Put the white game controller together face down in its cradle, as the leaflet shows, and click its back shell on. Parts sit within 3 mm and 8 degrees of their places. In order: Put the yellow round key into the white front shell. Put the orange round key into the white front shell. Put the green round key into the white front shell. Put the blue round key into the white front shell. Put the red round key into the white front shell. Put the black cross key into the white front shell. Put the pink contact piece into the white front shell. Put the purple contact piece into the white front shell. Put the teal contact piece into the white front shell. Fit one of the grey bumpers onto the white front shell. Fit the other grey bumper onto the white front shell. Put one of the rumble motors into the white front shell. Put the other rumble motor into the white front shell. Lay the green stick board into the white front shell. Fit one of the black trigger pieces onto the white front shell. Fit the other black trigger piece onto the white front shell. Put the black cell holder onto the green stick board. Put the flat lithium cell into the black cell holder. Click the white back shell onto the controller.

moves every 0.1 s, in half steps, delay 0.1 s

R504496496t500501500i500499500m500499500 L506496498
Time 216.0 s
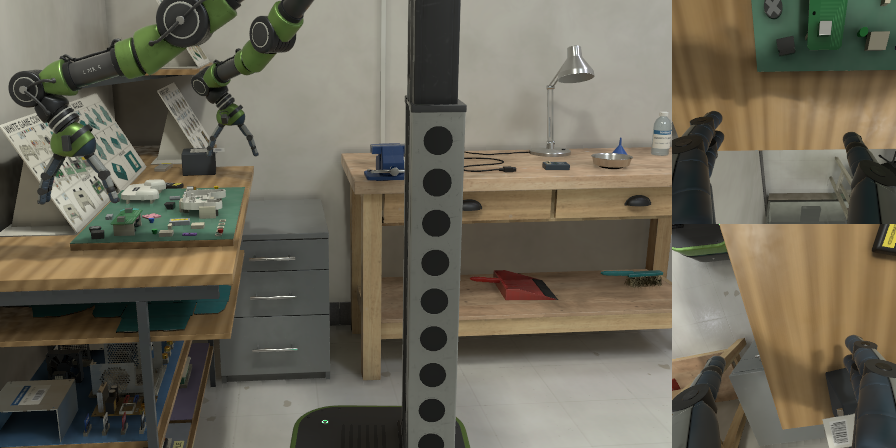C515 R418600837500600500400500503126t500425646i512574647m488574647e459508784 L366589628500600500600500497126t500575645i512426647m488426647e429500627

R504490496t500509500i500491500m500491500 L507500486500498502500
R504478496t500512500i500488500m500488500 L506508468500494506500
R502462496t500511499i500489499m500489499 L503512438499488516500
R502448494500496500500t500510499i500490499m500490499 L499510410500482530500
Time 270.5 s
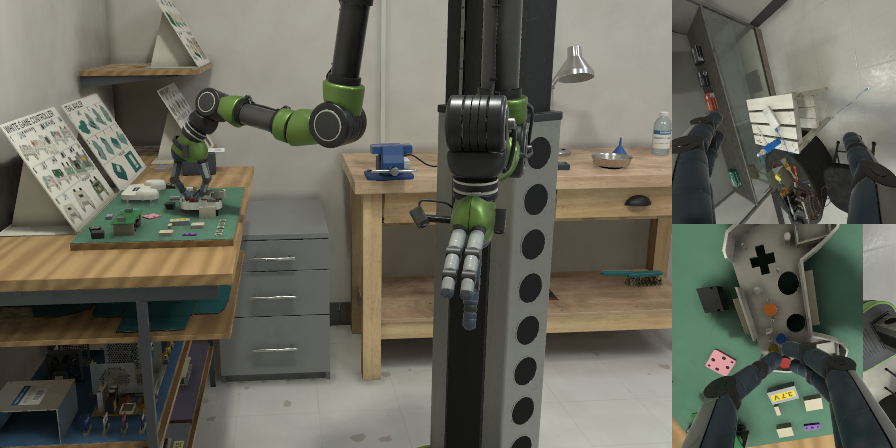C515 R410605705500600500600500493004t500489645i512506645m488513647e503556662 L542590473483581444525559577126t500575645i512426647m488426647e572556571

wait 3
R504502498500508500500
R504506498500514500500
R504508498
R502508500502508500500
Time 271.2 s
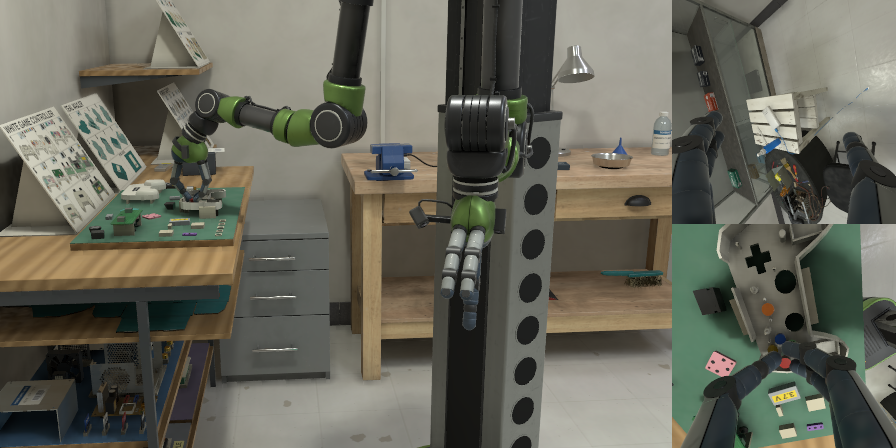C515 R410606705500600500599500489004t500489645i512506645m488513647e503556662 L542590473483581444525559577126t500575645i512426647m488426647e572556571

R502506500
hold
hold
hold
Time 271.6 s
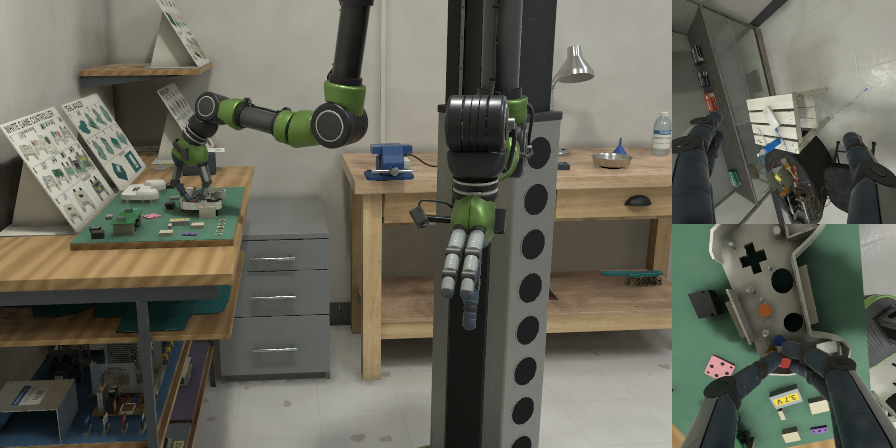C515 R410607705500600500599500486003t500489645i512506645m488513647e504556661 L542590473483581444525559577126t500575645i512426647m488426647e572556571

Rt500501500
Rm500499500
Rt500499500i500501500m500501500
Rt500498500i500503500m500502500
Rt500497500i500504500m500503500
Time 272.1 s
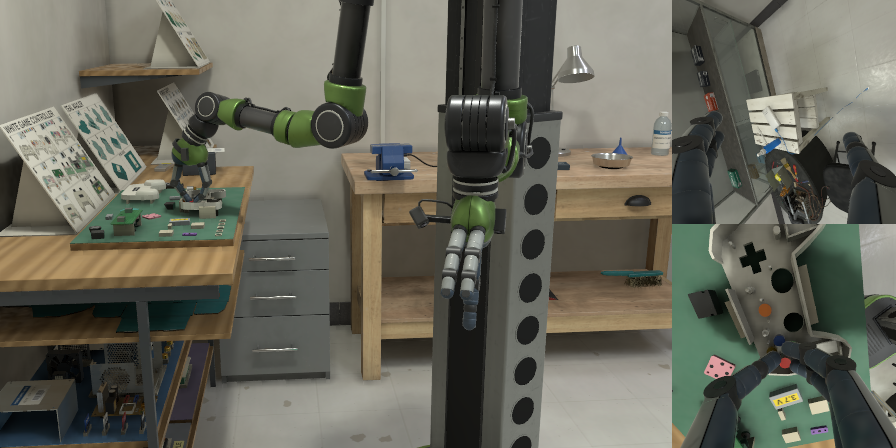C515 R410607705500600500599500487005t500488646i512506645m488513647e504556661 L542590473483581444525559577126t500575645i512426647m488426647e572556571

Ri500503500
Ri500504501m500500499
Ri500504501m500499500
R502496500i500504501m500499500
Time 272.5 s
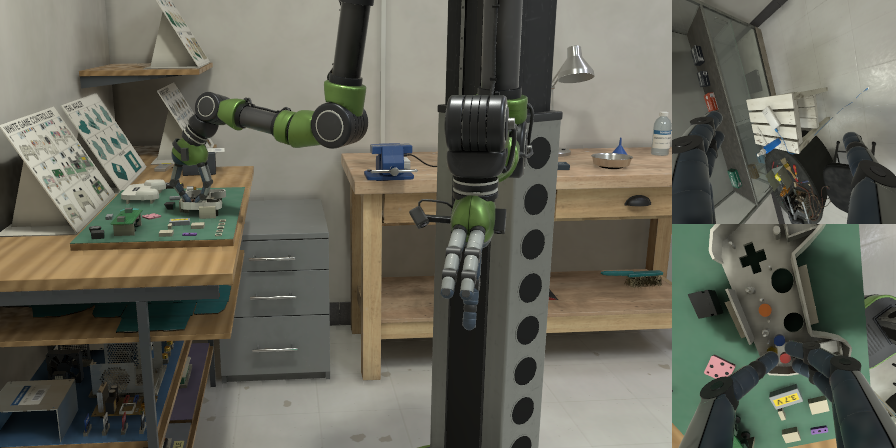C515 R410607705500600500599500487010t500485646i512510646m488515647e504556661 L542590473483581444525559577126t500575645i512426647m488426647e572556571

R502484500
R502470500
R502462500
R502462500
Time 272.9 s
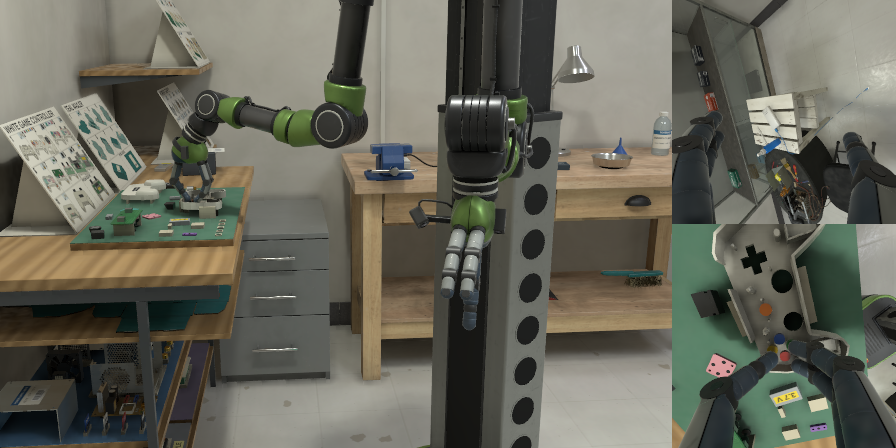C515 R411605705500600500599500487012t500485646i512513646m488515647e504556661 L542590473483581444525559577126t500575645i512426647m488426647e572556571

R502474500
hold
hold
hold
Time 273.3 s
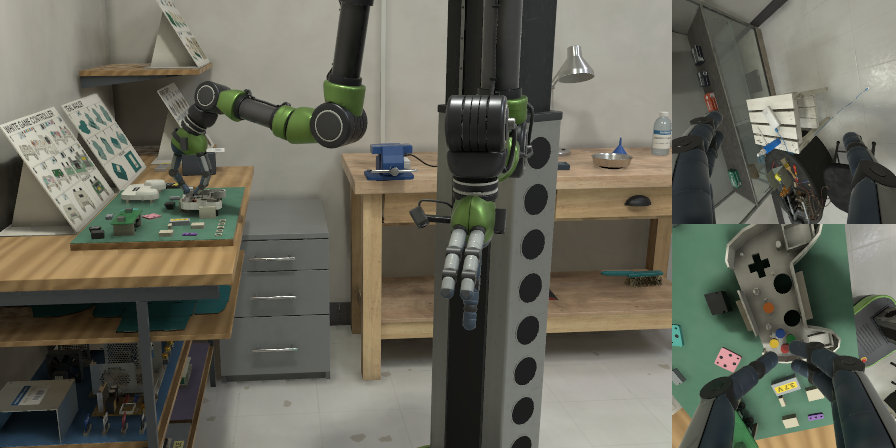C515 R410601705500600501599500487012t500485646i512514646m488515647e503556661 L542590473483581444525559577126t500575645i512426647m488426647e572556571

hold
B501492500
B503478500
R500502504498500500500 B505464500
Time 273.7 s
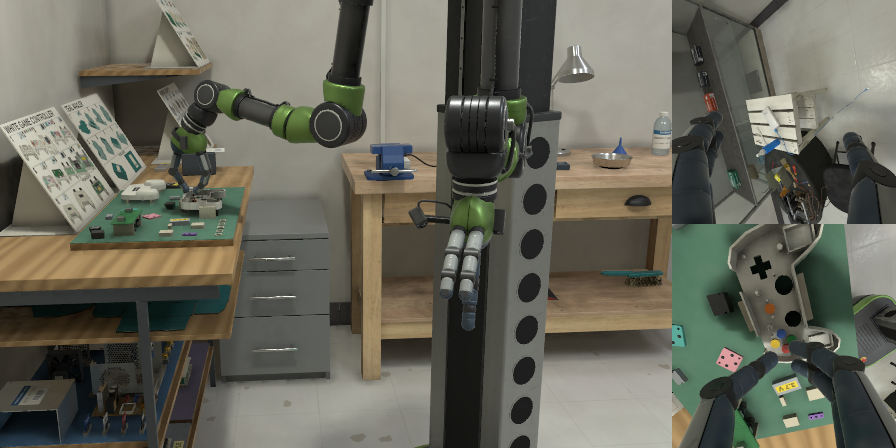C515 R410600706500600501599500487012t500485646i512514646m488515647e502556662 L541591474482581444525559577126t500575645i512426647m488426647e571556572

B507454500
B508448499
B508448499
B507454500
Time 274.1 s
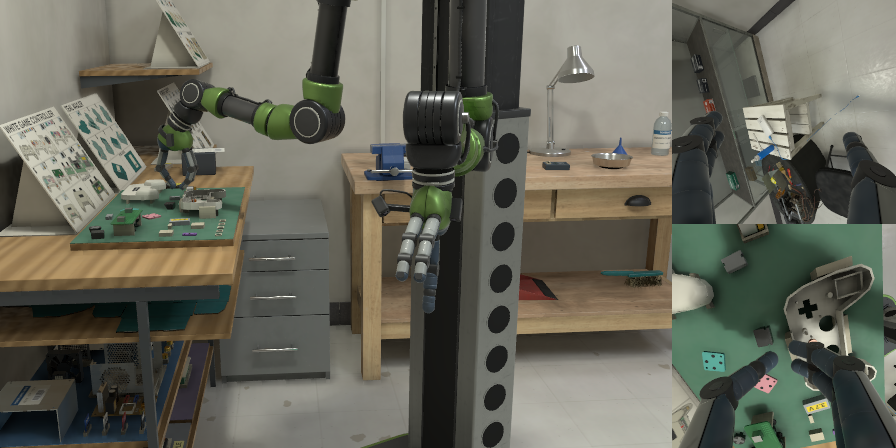C515 R396601723500600500599500486012t500485646i512514646m488515647e491556677 L527590491483581444526559577126t500575645i512426647m488426647e560556586

B505465500
B503479500
hold
hold
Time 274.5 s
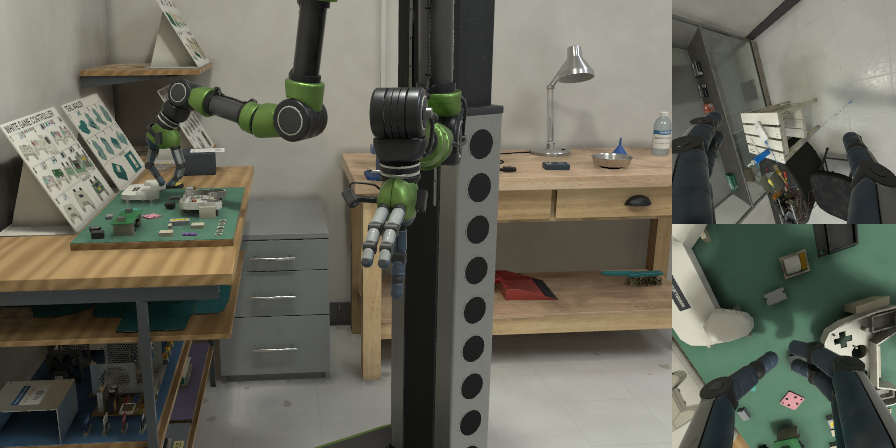C515 R388601733501600499599499486012t500485646i512514646m488515647e482556689 L519590502483581443526559576126t500575645i512426647m488426647e550556598

hold
hold
hold
hold
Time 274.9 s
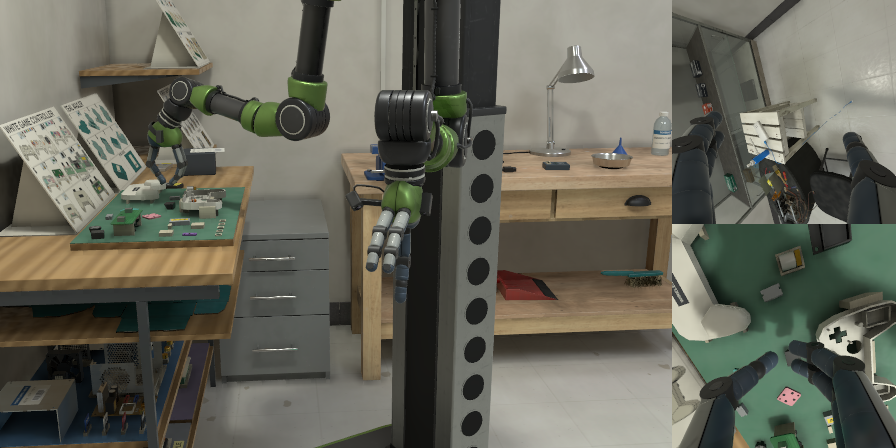C515 R389600732500600500599500486012t500485646i512514646m488515647e481556689 L520591500482581444525559577126t500575645i512426647m488426647e550556598

hold
hold
hold
R495494478500492500500t500498500i500503500m500502500
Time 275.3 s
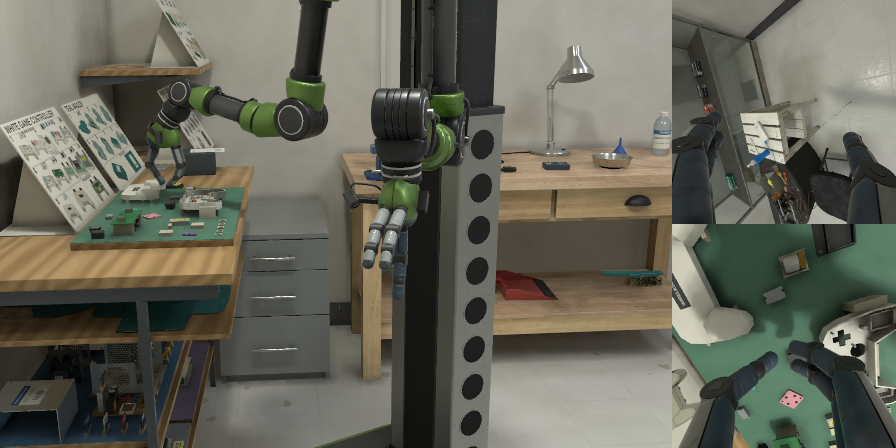C515 R389601733500600500599500486012t500485646i512514646m488515647e481556689 L520590501483581444526559577126t500575645i512426647m488426647e550556598

R482492453500482500500t500490500i500510500m500509500
R462492416500462500500
R450494387500444500500
R441498367500426500500
